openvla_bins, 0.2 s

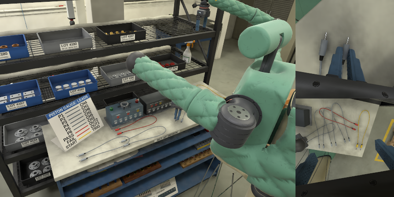R 380 -509 1538, -3 84 55, 60 -42 68, 110. L 206 136 1523, -16 96 25, -92 -24 32, 11. Camera 957, 3 -84 -55

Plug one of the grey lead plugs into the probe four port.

128 128 128 128 128 128 255 128 118 122 128 129 128 0
